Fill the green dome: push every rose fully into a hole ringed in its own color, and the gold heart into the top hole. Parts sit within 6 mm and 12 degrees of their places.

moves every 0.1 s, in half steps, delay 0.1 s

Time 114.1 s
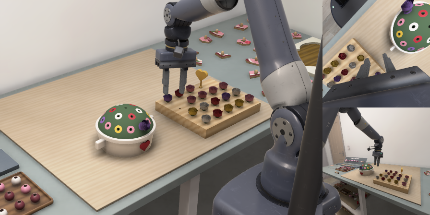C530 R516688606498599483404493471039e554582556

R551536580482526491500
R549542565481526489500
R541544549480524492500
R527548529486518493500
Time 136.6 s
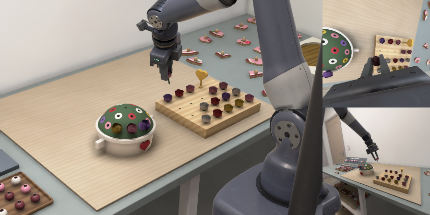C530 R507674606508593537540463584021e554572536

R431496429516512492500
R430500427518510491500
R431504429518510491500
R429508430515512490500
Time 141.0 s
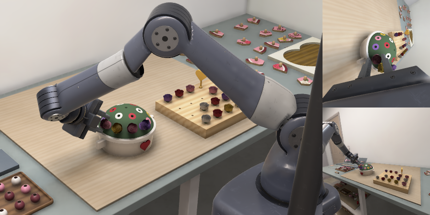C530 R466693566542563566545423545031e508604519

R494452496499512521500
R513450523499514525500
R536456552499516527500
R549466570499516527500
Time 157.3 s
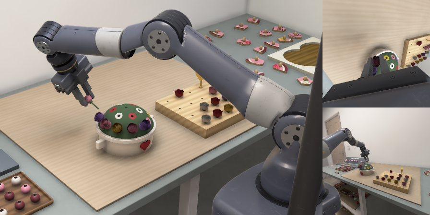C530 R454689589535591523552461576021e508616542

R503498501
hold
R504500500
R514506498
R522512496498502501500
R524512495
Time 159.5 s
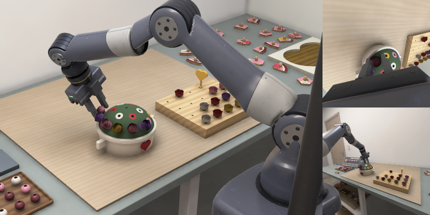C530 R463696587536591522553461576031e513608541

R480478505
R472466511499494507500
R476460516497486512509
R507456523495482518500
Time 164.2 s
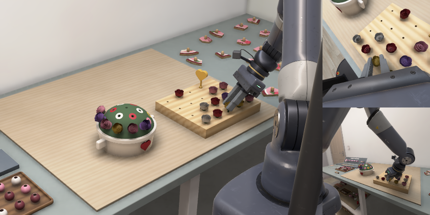C530 R558704616442580485475500597021e589591573

R483434497497506493500
R459436493495512485500
R435446489492516479500
R418458486492518479500
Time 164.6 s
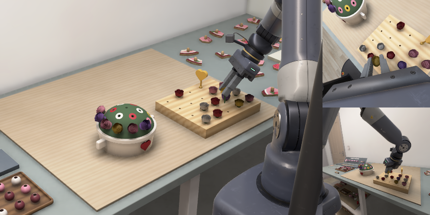C530 R552691616448584487482504598021e585583565

R409470486491518480500
R404478484491518480500
R402486485492518479500
R402488485492518479500
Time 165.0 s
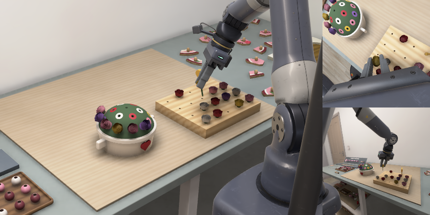C530 R534686613458590487494512599021e573578557

R403492482491518480500
R401496483491518482500
R402498485493518481500
R404498484492518479500
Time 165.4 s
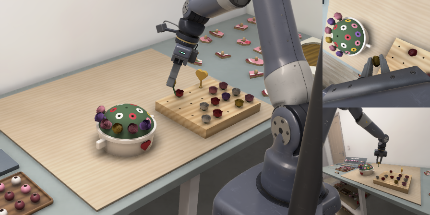C530 R510684610472595486512518598021e561580556

R401500483492520479500
R403502482492518479500
R403504482491518480500
R403506482491518480500
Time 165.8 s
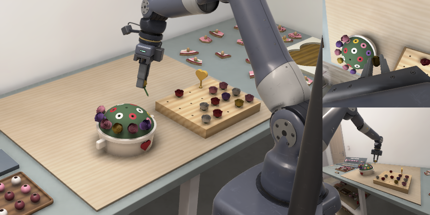C530 R488684606485597482528521594021e546587557

R407506482492520479500
R412508482492520479500
R423510483492518479500
R441510488491518480500
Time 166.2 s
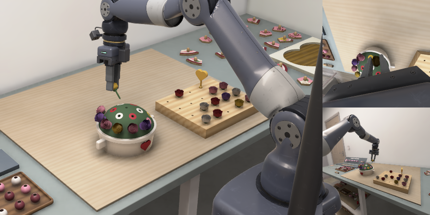C530 R470686603497597478543521588021e530602560

R464510489492516484500
R485510492495512489500
R497504495497506495500
R502500499499502498500
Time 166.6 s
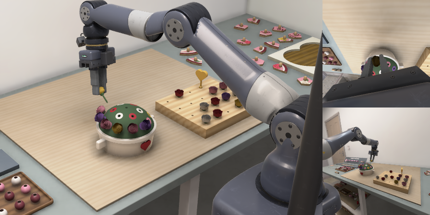C530 R461689601506596472555520581021e521618562

hold
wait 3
R504498500
hold
hold
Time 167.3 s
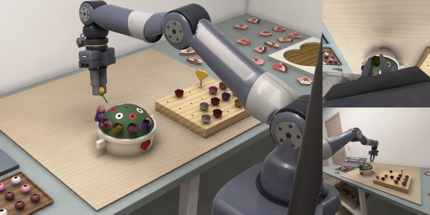C530 R461689601507596472556520581021e521619563

hold
R510506493499500498500
R517514485
R519516484
R516512488
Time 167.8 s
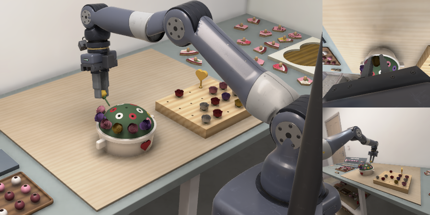C530 R463691599507596471556520580021e521616562

R515512489
R515514486
R517514485
R517514485
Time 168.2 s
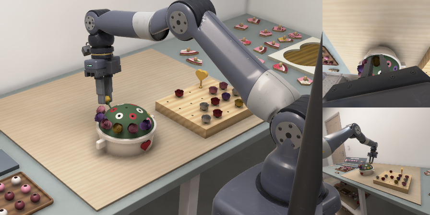C530 R466694596507596471556520580021e523612561

R516512488
R513508490
R508504494
hold
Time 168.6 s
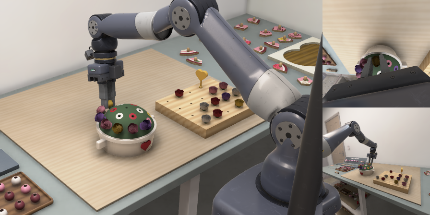C530 R468696594507596472556520580021e524609559

hold
R504500498500500500510
R502498499
hold
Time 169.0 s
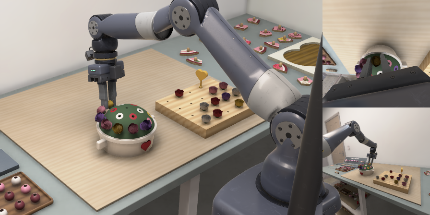C530 R468696594507596472556520580025e524609559

R501496502
R494488507
R487480515
R485474525504500503500
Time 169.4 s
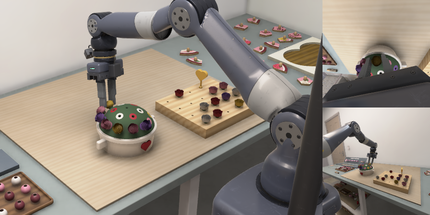C530 R467695595507596472556520580031e524609560

R493468532508500507509
R521468543512500512500
R552470553513500514500
R576474557514500515500
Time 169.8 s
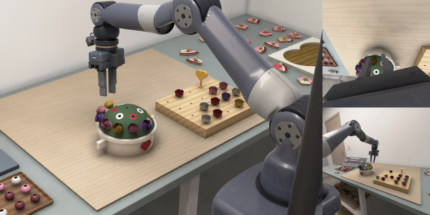C530 R468689604501598478555518582031e526608561

R587478556516500515500
R592482554516500515500
R596486554516500515500
R598488553516500515500
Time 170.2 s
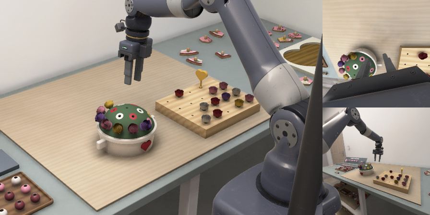C530 R487684616490599489553514584040e540594561

R596490552515500513500
R597494549515500513500
R597496549516500515500
R598498548516500515500
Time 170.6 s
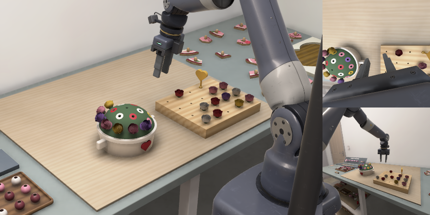C530 R508683627480598501552510585040e554586560

R597504549515500513500
R596510548515500513500
R596516548516500515500
R592526545516500515500
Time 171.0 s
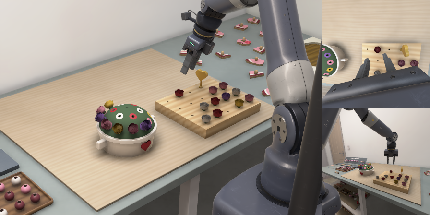C530 R529684637470595512551506586040e566582562

R587538543515500513500
R572554535515500513500
R552566526515500513500
R529568515511500510500
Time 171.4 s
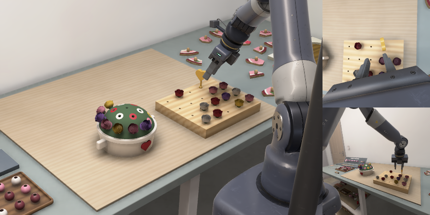C530 R545692645462590521550502586040e576585567

R511560504507500506500
R502544499
R501528497
R499512498
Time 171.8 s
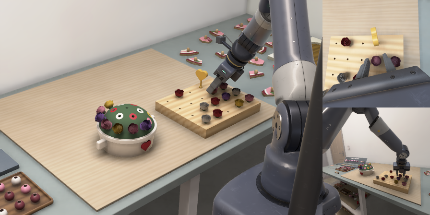C530 R549706647457587526550499586040e579592574

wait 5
R499498498
hold
hold
R501498497
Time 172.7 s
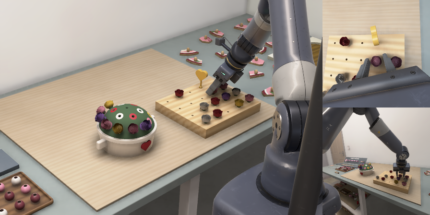C530 R549707647458587526550499586040e579593575

hold
R501498497501500502476
hold
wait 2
R500496500
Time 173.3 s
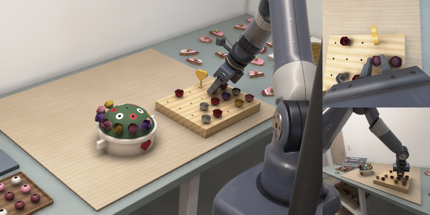C530 R549707647457586526550499586024e579593575

R500486500
R499470498
R499452498497500499495
R494440496493498499500
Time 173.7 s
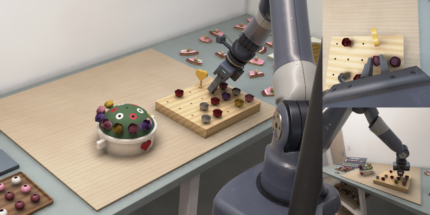C530 R549705647457586526550499586021e579591573

R472438487486496498500
R449442476478494495500
R427450464473492495500
R413458457471492496500
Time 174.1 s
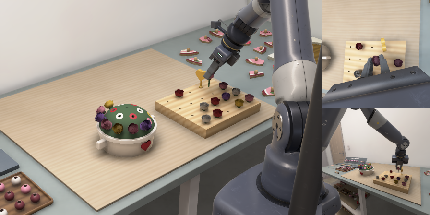C530 R543691644458589516548507587021e576586568

R409468453472492498500
R405474450472492498500
R403480451471492496500
R403484451471490496500
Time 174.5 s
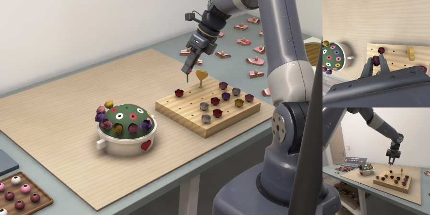C530 R523684635460592495544524587021e567587568

R405492450472492498500
R407496449472492498500
R406498447472492498500
R406502447472492498500
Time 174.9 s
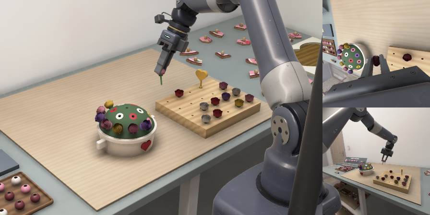C530 R502682625464589473539541582021e555594570

R409508448472492498500
R416514449472494498500
R429516454474494497500
R447516463475492499500
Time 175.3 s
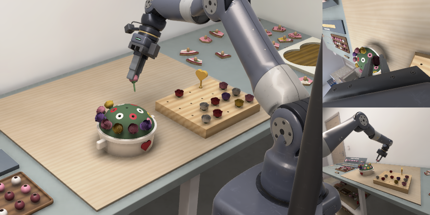C530 R482684614468582453536556574021e543607574

R470514474479494499500
R488512484487498500500
R498506490
hold
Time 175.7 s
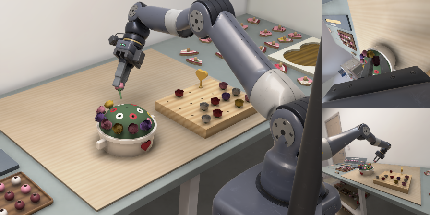C530 R473688608471575440534566566021e537618576

hold
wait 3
R503498501
hold
hold
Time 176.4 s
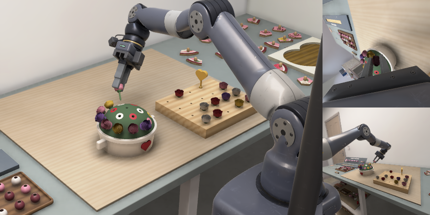C530 R473688607471574440534567566021e537618576

hold
R504506489499498498500
R507514481
R508516479
R508512480
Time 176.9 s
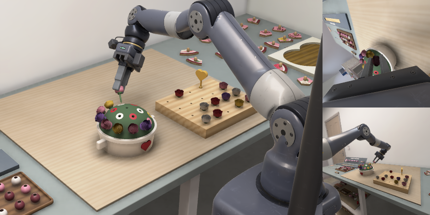C530 R474689606472574439534567566021e536617576

R507512481
R507514481
R508516480
R508514479
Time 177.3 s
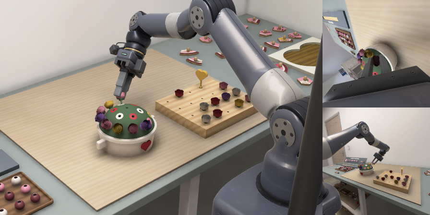C530 R475693602472574439534567566021e537614574

R507512481
R505510487
hold
hold
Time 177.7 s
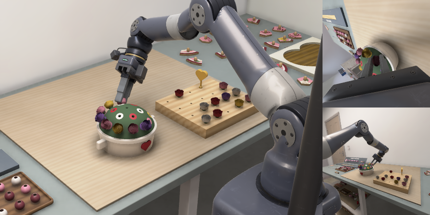C530 R476695599472574439534567566021e537612573

R503500496500500500510
R502498499
hold
R501496502
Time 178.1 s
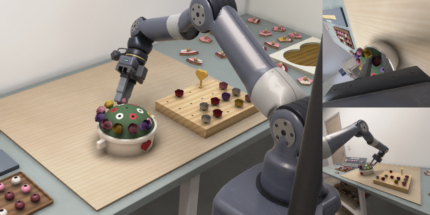C530 R476695599472574439534567566031e537612573

R498488510
R497480521
R499474531505504497500
R507472539510508498509
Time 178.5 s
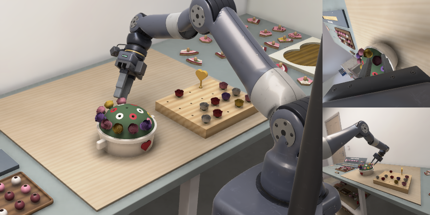C530 R475693602472575440534566566031e537614574

R534476544515514495500
R565484549521518492500
R589492546523520492500
R598498544524520491500
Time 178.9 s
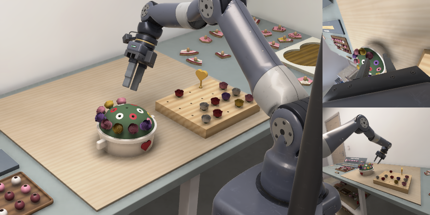C530 R485689612470583453545556570040e542607574

R601502540524520491500
R602504538523520492500
R604506537523520492500
R603508535523520492500
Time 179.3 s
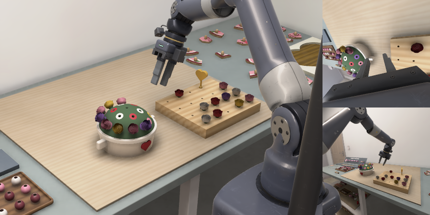C530 R504689620469590470557543570040e554595570

R607508533524520491500
R606510532523518489500
R604512532523520489500
R604516532523520492500
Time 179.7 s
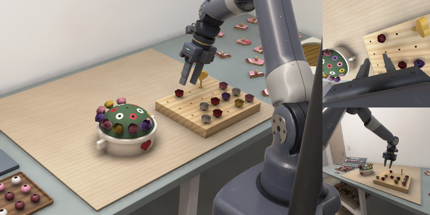C530 R529692628474596493571524566040e565587566

R604520532523520492500
R600524530524520491500
R587528525524520491500
R569532520522520490500
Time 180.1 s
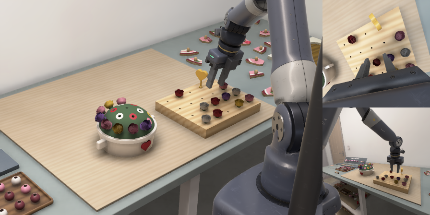C530 R552696635480597513582509557040e574583564

R539540512516514492500
R517544503509508496500
R504536500
R500526500
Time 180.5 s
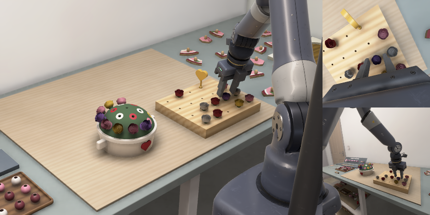C530 R559705637486596524587500550040e576584566

R500512500
hold
hold
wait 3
R498500496
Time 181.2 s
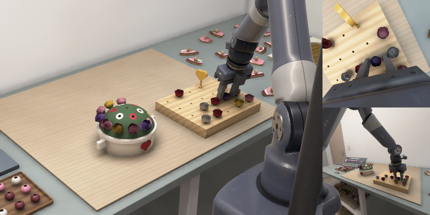C530 R559707637486596524587500550040e575586568

hold
hold
hold
R502498499500500500476
hold
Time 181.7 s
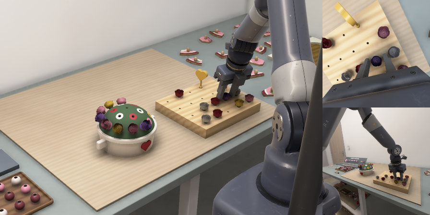C530 R559708637486596524587500550040e575586568

hold
hold
hold
hold
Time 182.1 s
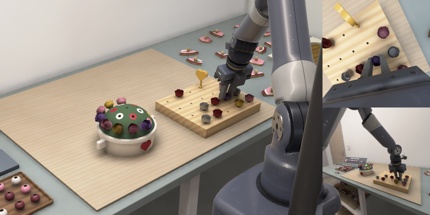C530 R559707637486596524587500550021e575586568

R499492498
R499478498
R500456500500502500495
R498436501496504500500
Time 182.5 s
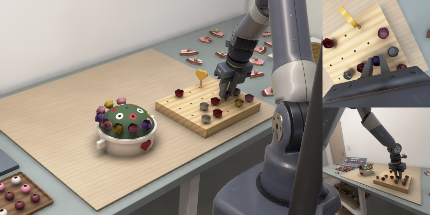C530 R559704637487596524587500550021e575585567

R484428494487506500500
R462432485478510500500
R436442477473514499500
R417458469469516499500
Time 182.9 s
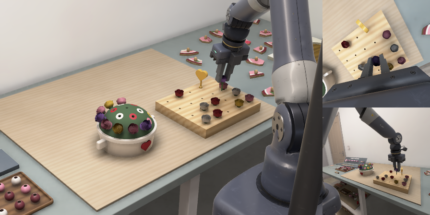C530 R553690635488598514590505544021e574580561

R404472461469516499500
R399482460469516499500
R396488459470518501500
R398494458468518502500
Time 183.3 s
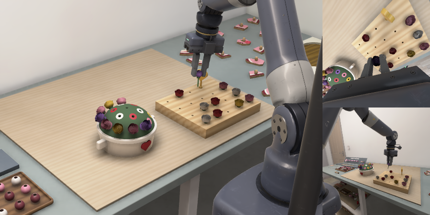C530 R532684628489599492594513530021e565583562

R397498456467516500500
R399502455469516499500
R401504454470516501500
R403506455470516501500
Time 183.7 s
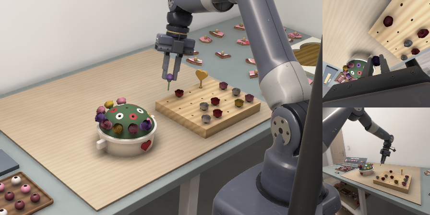C530 R509684618486595471597518514021e554591567

R413510457470518501500
R428512461470518501500
R450512470472514502500
R473512480479510501500
